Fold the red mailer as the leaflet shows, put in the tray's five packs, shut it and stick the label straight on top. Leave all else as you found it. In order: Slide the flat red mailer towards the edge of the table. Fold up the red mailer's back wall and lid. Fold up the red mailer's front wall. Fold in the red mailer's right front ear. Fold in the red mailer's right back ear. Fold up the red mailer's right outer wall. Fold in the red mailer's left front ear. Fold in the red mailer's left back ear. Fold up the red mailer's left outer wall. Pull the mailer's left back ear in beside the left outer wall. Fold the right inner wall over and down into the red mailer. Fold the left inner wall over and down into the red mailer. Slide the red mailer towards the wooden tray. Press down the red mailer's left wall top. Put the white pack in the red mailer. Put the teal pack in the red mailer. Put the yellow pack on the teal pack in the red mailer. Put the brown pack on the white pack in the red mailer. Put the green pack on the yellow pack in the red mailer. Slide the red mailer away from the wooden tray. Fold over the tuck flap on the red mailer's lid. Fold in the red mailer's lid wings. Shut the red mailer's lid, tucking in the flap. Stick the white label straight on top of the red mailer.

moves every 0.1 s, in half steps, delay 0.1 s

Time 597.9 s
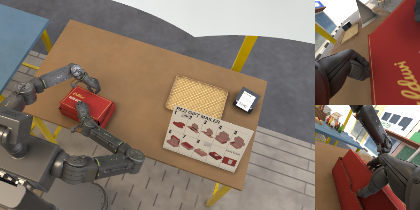C563 R409906451473590535478458588066t509499604i518581606m503575605r489575602l477576591e487872368 L425920488498599486401500511002t513468604i518454606m504453605r490453602l477451592e352855450

R490494503461504483500t503510501i500504500
R492500501462504481500
R491506497465502477500t501505500i500497500m500499500r500501500l500501500e481468565
R492514494471502476500t500494500i500493500m500502501e478476557
R492516494478500478500e475484548
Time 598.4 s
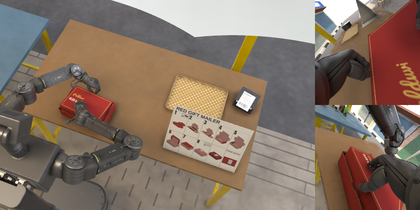C563 R408906450487599510476487596054t513510605i517580606m503574605r489576602l477577591e485864382 L425920488498599486401500511002t513468604i518454606m504453605r490453602l477451592e352855450

R494520494482500485500i500497499m500502501e479492534
R494522496486500490500
R495522497487500494500 Lt500501500
R497518499489500497500
hold
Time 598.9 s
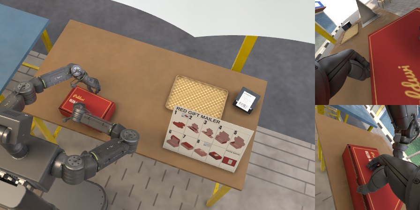C563 R407911449497600498476501597060t512503605i517576605m503576605r489576602l477577591e481862389 L425920488498599486401500511002t513468604i518454606m504453605r490453602l477451592e352855450

R497506499496500499500 Lt500500501
hold
Rm500499500
hold
R501496497 L497492499
R508472493m501499500 L499462509t500500499
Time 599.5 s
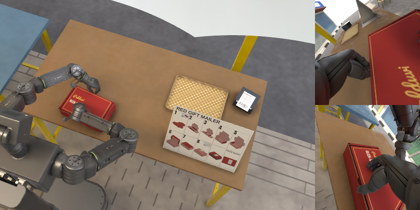C563 R407912449497600496476503597060t512503605i517576605m503576605r489576602l477577591e480862391 L425920488498599486401500511002t513468605i518454606m504453605r490453602l477451592e352855450

R521446487 L493428519
R539434479 L474410519
R559440468 L449410512
R570446463 L428416504
R574448462t500501500i500499500m500499500r500499500l499500500 L418422501499500498500
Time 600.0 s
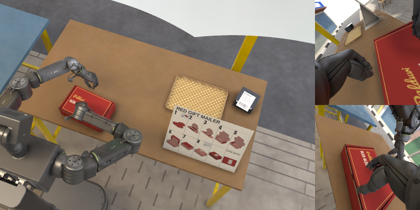C563 R413903446497600496476503597060t512503605i517576605m504576605r489576602l477577591e486857387 L422907492498599487401500511002t513468604i518454606m504453605r490453602l477451592e345849454

R578440469504496501500t501505500i500496500m500498500l499500500e557446429 L426434505506496486500
R580430474511492501500t500501500i500498500r500498500l500499500e558440418 L438446509510492472500
R582424480513488502500t500504500i500497500m500498500 L449456512515486462500
R582420480516488503500t501513499i500492500m500495500r500498500 L452460513514484460500
R582420482516488503500t500501500i500498500m500499500 L454460515514480460500
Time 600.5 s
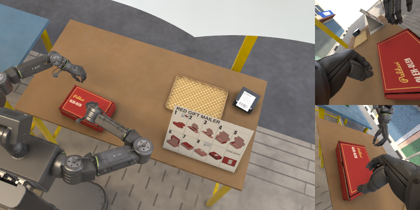C563 R430889440497600501472498596055t513506605i517573605m504574605r489575602l477573592e498846371 L408893494511599493401512507002t513468604i518454606m504453605r490453602l477451592e321846456

R582420482516488503500i500501500m500499500r500498500l499502499 L455460517514478460500
R581420483516488503500l499502499 L456462514513474460500
R581420483516488503500t500499500i500501500m500499500r500498500l499501499 L454462515513472462500
R582420482516488503500l500498500 L456462514512470465500
R579424483516490503500l499502499 L457462516512470467500
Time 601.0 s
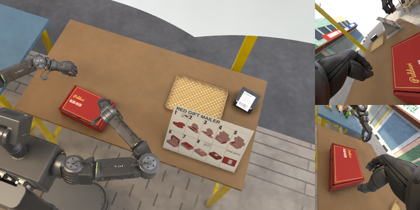C563 R448872437493599512464486592051t512508605i517571605m504571605r489572602l478571593e504835350 L400885498539592507408540493003t513468604i518454606m504453605r490453602l477451592e302849451

R555446487l499503499 L459462515511468467500
R527472493506496500500 L459464515509468468500
R506492498502498499500 L459464515509466470500
L459466515510466472500t500501500i500498499m500499500r500499500l500498500
L461464515510466474500
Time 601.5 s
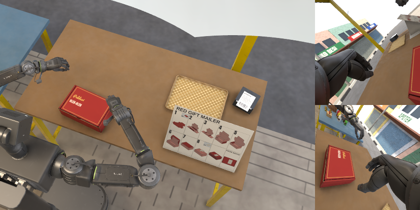C563 R458862435491598519459479589050t513508605i517571605m504571605r489571602l478570593e504831339 L391876502556579526424561477003t513468604i518454606m504453605r490453602l477451592e289850444

L458466513509466474500t500503500i500497500m500497500r500497500l500497500
L454468515507464477500
L451472518506460479500t500503500i500497500m500497500r500496500l500497500e480440496
R499498498 L452474520505460482500e483460493
L454476519505460484500t500503500i500497500m500497500r500497500l500497500e487474494
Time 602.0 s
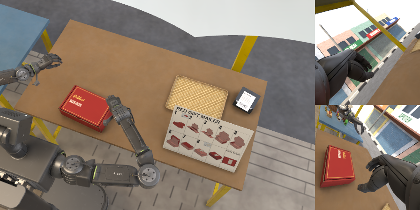C563 R458862435491598519459479589050t513508605i517571605m504571605r489571602l478570593e504831339 L382869506560566546445575464009t513472604i518450605m504450605r490449602l477448592e281838442

L454476519505460484500t500503500i500497500
L454474519505460484500t500503500i500497500m500497500r500497500l500497500
L455472518503460484500t500503500i500497500m500497500l500497500
L455472518503460484500t500503500i500497500m500497500r500497500l500497500
L457472518502458487500t500503500i500497500m500497500l500497500
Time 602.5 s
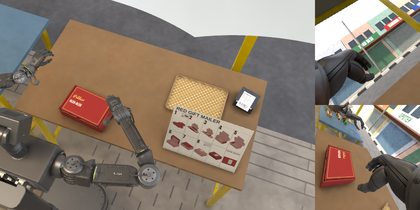C563 R458862435491598519459479589050t513508605i517571605m504571605r489571602l478570593e504831339 L372863511551557564467582453017t513476604i518446605m504446605r489445602l477443592e278834440

L457472518502458487500t500503500i500497500m500497500r500497500l500497500
L457472518502458487500t500503500i500497500m500497500r500497500l500497500
L457472518502458487500t500503500i500497500m500497500r500497500l500497500
L458472520500456487500t500503500i500497500m500497500r500497500e515492514
L458470520500456487500t500503500i500497500m500497500r500497500l500497500
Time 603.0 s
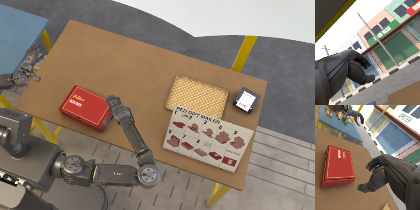C563 R458862435491598519459479589050t513508605i517571605m504571605r489571602l478570593e504831339 L362857516534552578491585448026t513480604i518441605m504441605r489441602l477439592e278834440

L458470520498454488500t500503500m500497500r500497500
L462472519499456490500i500498500
L473480513499470492500
L485490507501484496500
hold
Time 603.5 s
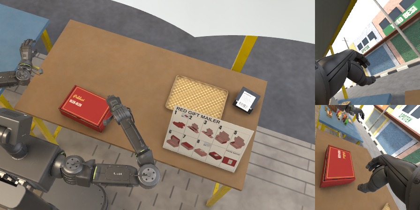C563 R458862435491598519459479589050t513508605i517571605m504571605r489571602l478570593e504831339 L353852521513551585515584448034t513483604i518437605m504437605r489437602l477436592e282833443

L499498498500498500500
hold
hold
hold
B504498495
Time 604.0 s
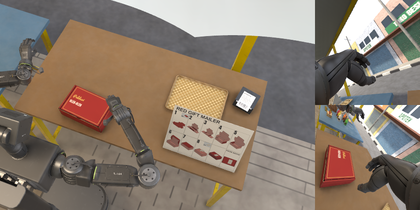C563 R458862435491598519459479589050t513508605i517571605m504571605r489571602l478570593e504831339 L353851521511551585517584448034t513484604i518437605m504437605r489437602l477436592e282833443

B510493486
L502498499 B518488476
B526483466
B533479456
B539474448
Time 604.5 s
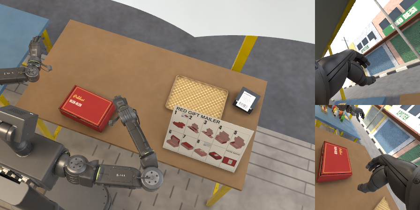C563 R469862434493598520465479591050t513508605i517571605m504571605r489571602l478570593e510831336 L369851526517551585514584447034t513484604i518437605m504437605r489437602l477436592e295833453

B544470440
B548466433
B552463428
B555460424
B557459421
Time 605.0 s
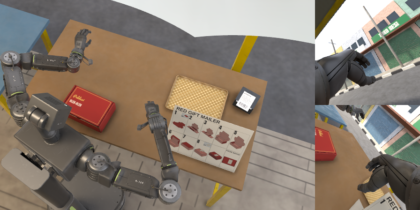C563 R510862426497598521486479597050t513508605i517571605m504571605r489571602l478570593e528831321 L432851538535551579502584445034t513484604i518437605m504437605r489437602l477436592e344833482

B558458419
B559458419
B558458420
B556460422
B553462426
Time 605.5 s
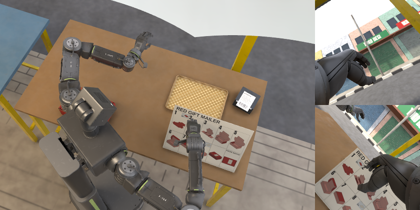C563 R559862402503598521514479597050t513508605i517571605m504571605r489571602l478570593e546831296 L516851531556551566486584447034t513484604i518437605m504437605r489437602l477436592e415833503

B549465432
B545469439
B540473446
B534477454
B527482463
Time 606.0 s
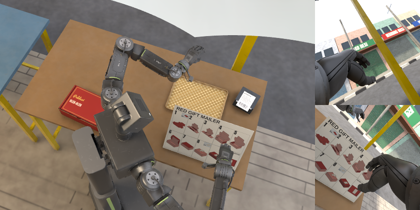C563 R592862372507598520536479591050t513508605i517571605m504571605r489571602l478570593e554831272 L581851508569551551474584452034t513484604i518437605m504437605r489437602l477436592e476833505

B520487473
B512492483
hold
hold
hold
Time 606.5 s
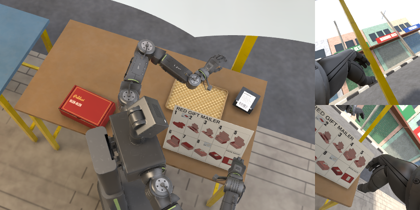C563 R602862359509598519544479587050t513508605i517571605m504571605r489571602l478570593e556831263 L603851495574551545470584455034t513484604i518437605m504437605r489437602l477436592e498833501

hold
hold
hold
hold
hold
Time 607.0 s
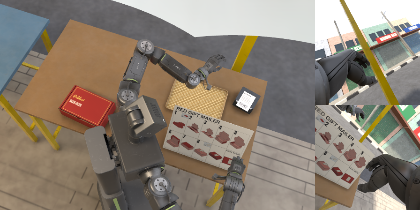C563 R602862359509598519544479587050t513508605i517571605m504571605r489571602l478570593e556831264 L603851496574551545470584454034t513484604i518437605m504437605r489437602l477436592e498833501

hold
hold
hold
hold
R498502499 L498502499
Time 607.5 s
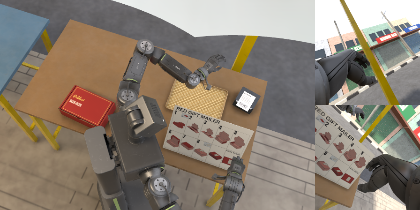C563 R602862359509598519544479587050t513508605i517571605m504571605r489571602l478570593e556831263 L602851496574551545470584454034t513484604i518437605m504437605r489437602l477436592e498833501

R496512499e502514501 L496512499e503514499
R496526499e502530501 L496526499e503530499
R498542499e502548501 L498542499e502546501
R500556500e502556501 L499556502e503556499
R500566500e502558501 L497564501e503560499
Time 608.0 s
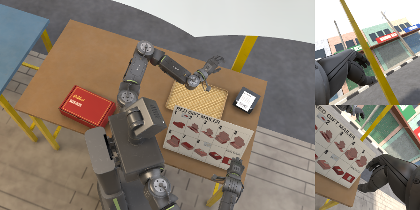C563 R602866359509598519544479587050t513508605i517571605m504571605r489571602l478570593e556835263 L602855495574551545470584454034t513484604i518437605m504437605r489437602l477436592e498837501

R497564501e502558501 L498564499e503560499
R496562499e502558501 L496562499e503558499
R496556499e502558501 L498556499e503558499
R498556499e502558501 L498556499e503558499
R498552499e502556501 L498552499e503556499
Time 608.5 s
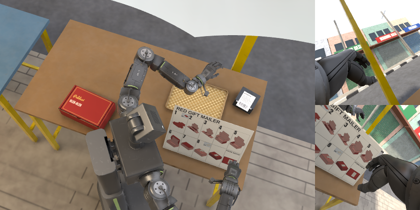C563 R602880359509598519544479587050t513508605i517571605m504571605r489571602l478570593e556847263 L602869496574551545470584454034t513484604i518437605m504437605r489437602l477436592e498850501

R497554501e502554501 L498552499e503554499
R498546499e502550501 L498546499e500550500
R498546499e502550501 L498546499e502548501
R498548499e502552501 L498548499e502552501
R498550499e504556501 L498548499e500554500
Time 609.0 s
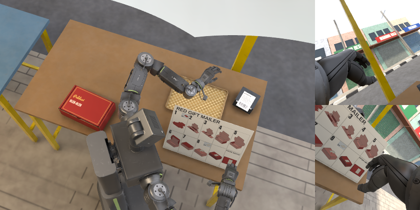C563 R602891359509598519544479587050t513508605i517571605m504571605r489571602l478570593e556859263 L603880496574551545470584454034t513484604i518437605m504437605r489437602l477436592e498861501

R498540499e504554501 L498540499e500550500
R498526499e504538501 L498526499e500532500
Le500520500
hold
hold
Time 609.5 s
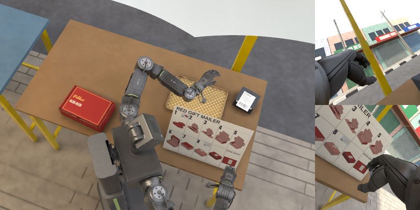C563 R602899359509598519544479587050t513508605i517571605m504571605r489571602l478570593e556868263 L603888495574551545470584454034t513484604i518437605m504437605r489437602l477436592e498870501

hold
hold
E502499
E517488
E543470
E571451
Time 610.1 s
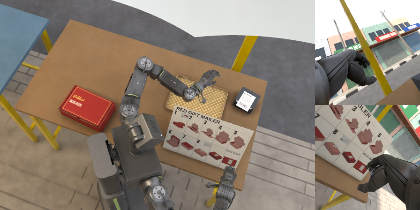C563 R602899359509598519544479587050t513508605i517571605m504571605r489571602l478570593e556868263 L603888495574551545470584454034t513484604i518437605m504437605r489437602l477436592e498870501

R497500501 E583443
E571451
hold
hold
hold
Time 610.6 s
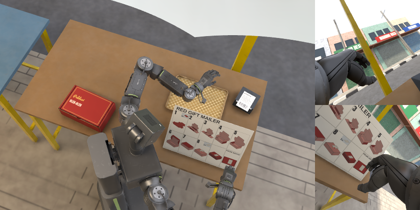C563 R602899359509598519544479587050t513508605i517571605m504571605r489571602l478570593e556868263 L603888495574551545470584454034t513484604i518437605m504437605r489437602l477436592e498870501

hold
hold
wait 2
L519522479
L542546457
L561566440500502500500
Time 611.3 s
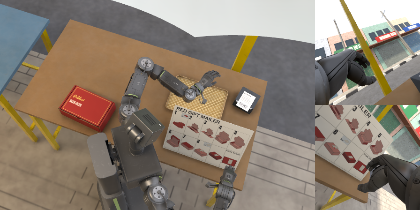C563 R601899359509598519544479587050t513508605i517571605m504571605r489571602l478570593e556868263 L604890494574551545470584454034t513484604i518437605m504437605r489437602l477436592e499871501

L566568435e582558459
L567562431e573578451
L565554427e567590442
L565544421e564596431
L568538418e562594421
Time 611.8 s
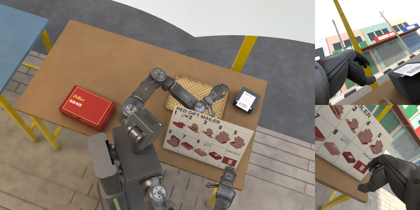C563 R602899359509598519544479587050t513508605i517571605m504571605r489571602l478570593e556868263 L619903480574551544469584455034t513484604i518437605m504437605r489437602l477436592e515884492

L568534415e558590412
L565532418e553580407
L543522442e536556429
hold
L504500493
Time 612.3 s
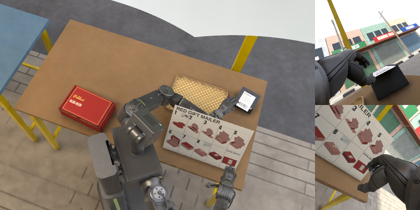C563 R602899359509598519544479587050t513508605i517571605m504571605r489571602l478570593e556868263 L632910464574551544469583454034t513484604i518437605m504437605r489437602l477436592e527901475

hold
hold
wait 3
L497498503
hold
hold
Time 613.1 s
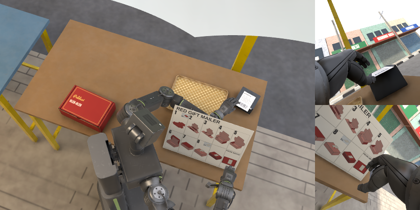C563 R602899359509598519544479587050t513508605i517571605m504571605r489571602l478570593e556868263 L632910463574551544469584455034t513484604i518437605m504437605r489437602l477436592e528903473

hold
L521510498500502497500t500499500i500502500m500502500r500502500l500501500e512514476
L544522497t500496500i500501500m500501500e525518455
L562528503t500499500i500501500m500501500
L564522513t500497500i500501500
L544510514t500493499i500503500m500502500
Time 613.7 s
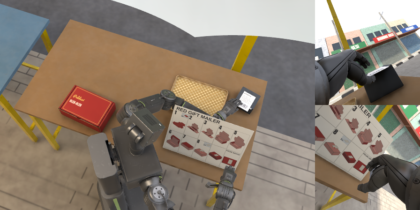C563 R602899359509598519544479587050t513508605i517571605m504571605r489571602l478570593e556868263 L639913463575550544470584455031t513481604i518438605m504438605r489439602l477437592e531905468

L522502509t500499500i500500501m499500500
Lt500503500m500501500
Li500499500
hold
Lt500497500i500506499m500504500r500505500l500504500
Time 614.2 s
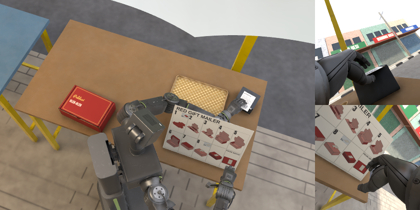C563 R602899359509598519544479587050t513508605i517571605m504571605r489571602l478570593e556868263 L645915465575550544470584455030t513482604i518439606m504440605r489439602l477437592e534904464

Li500505500m500504500
Li500505500m500504500r500505500l500504500
Lt500497500i500504500m500504500r500505500l500504500
Li500505500m500504500r500505500l500504500
Lt500497500i500505500m500504500r500505500l500505500
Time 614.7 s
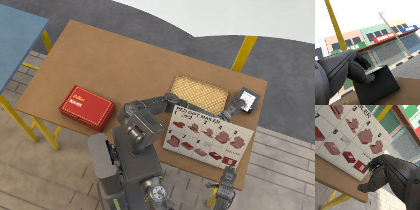C563 R602899359509598519544479587050t513508605i517571605m504571605r489571602l478570593e556868263 L645915465575550543470584455019t513478604i518446605m504445605r489446602l477442592e534904464

Lt500497500i500505500m500504500r500505500l500505500
Lt500497500i500505500m500504500r500505500l500505500
Lt500497500i500505500m500505500r500505500l500506500
Lt500497500i500505500m500505500r500505500l500506500
Lt500496500i500505500m500505500r500505500l500506500
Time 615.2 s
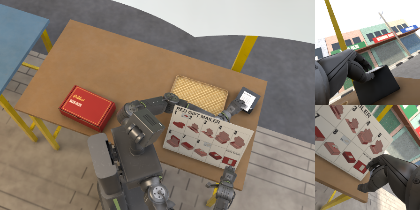C563 R602899359509598519544479587050t513508605i517571605m504571605r489571602l478570593e556868263 L645915465575550543470584455008t513474604i518454606m504452605r489454602l477451592e534904464

Lt500496500i500504500m500505500r500501500
Lt500499500i500502499m499500500r500502499l500505500
Lt500495498i500503498m500500499r501503499
L497490500t501491497i500504498m500501498
L494470497i500502499
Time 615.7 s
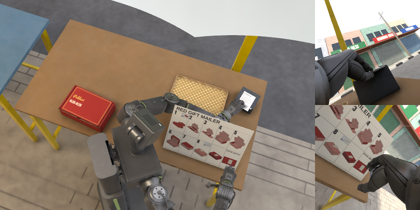C563 R602899359509598519544479587050t513508605i517571605m504571605r489571602l478570593e556868263 L645914465575550544470584455001t513471604i518460605m503455605r489455603l477458592e535904464

L490452496t501490497i499503498m500503499l500502499
L483438498i499504498
L479436502
L478438506t501495499i500501500m500501500e493480529
L470440518e484480537
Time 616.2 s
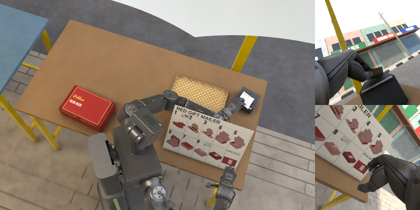C563 R602899359509598519544479587050t513508605i517571605m504571605r489571602l478570593e556868263 L642904464575550543470584455000t513469604i517461604m503457604r490457602l477460591e533902467

L453440533e469480553
L435444549i500503499e451484564
L424452558t501495498i500504498m500502499e439484569
L417462560t501494498i500505498
L413472561t501493498
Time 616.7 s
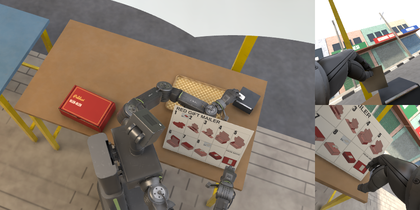C563 R602899359509598519544479587050t513508605i517571605m504571605r489571602l478570593e556868263 L631893473575550543470584455000t513468604i517459605m503457604r490457602l477460591e526898479

L412480560m501502499
L410484561m501503499
L410484561i499506498e410476556
L409486560e407466553
L424488549e422470540
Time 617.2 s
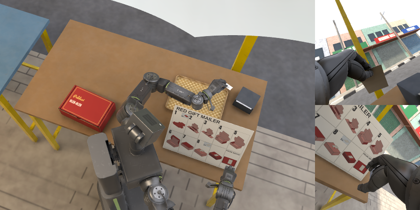C563 R602899359509598519544479587050t513508605i517571605m504571605r489571602l478570593e556868263 L612888486575550543470584455000t513468604i518459605m504458604r490457602l477460591e508895492

L453494530t500492498m500503499
hold
hold
Lt501493498
Lt501495498i500504498
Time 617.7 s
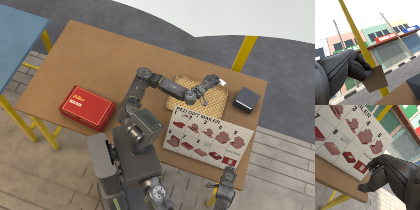C563 R602899359509598519544479587050t513508605i517571605m504571605r489571602l478570593e556868263 L605887491575550543470584455000t513468604i518460605m504458605r490457602l477460591e498891497

R497494500 L497494500
R497484500e501488501 L497484500e500486500
R499468499e501470501 L497468500e500470500
R499452499e501454501 L497450500e500454500
R499438499e501446501 L497438500e503446500
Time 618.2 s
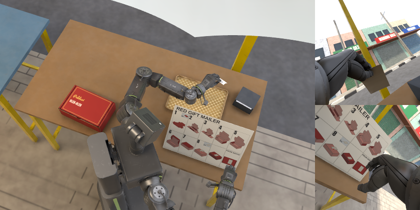C563 R602896359509598519544479587050t513508605i517571605m504571605r489571602l478570593e556866264 L605884491575550543470584455000t513468604i518459605m504458605r490457602l477460591e498889497

R497436500e503446503 L497436500e503444500
R497438500e503446503 L499438499e503444500
R497442500e501446501 L499442499e503446500
R497446500e501448501 L499446499e503448500
R499450499e501452501 L497450500e500452500
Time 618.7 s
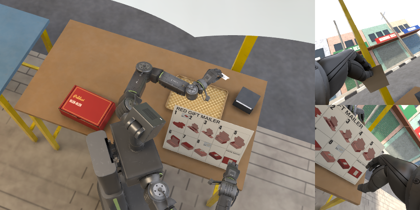C563 R602883359509598519544479587050t513508605i517571605m504571605r489571602l478570593e556854264 L605871491575550543470584455000t513468604i518459605m504458605r490457602l477460591e498877497

R499452499e501452501 L497450500e500452500
R499452499e501452501 L497452500e501452499
R497456500e501452501 L497456500e501452499
R497468500e501458501 L497468500e500460497
hold
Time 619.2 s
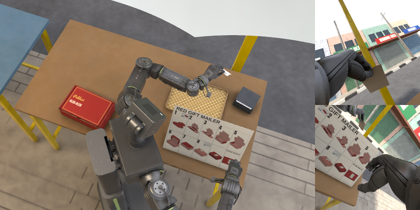C563 R602873359509598519544479587050t513508605i517571605m504571605r489571602l478570593e556844263 L605861491575550543470584455000t513468604i518459605m504458605r490457602l477460591e498866497

hold
hold
hold
hold
hold
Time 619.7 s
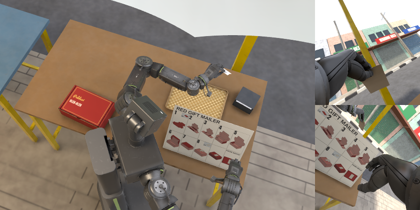C563 R602872359509598519544479587050t513508605i517571605m504571605r489571602l478570593e556840263 L605860491575550543470584455000t513468604i518459605m504458605r490457602l477460591e497863497

B497502503
B491506510
B483510519
L492496503 B476515527
B468519535
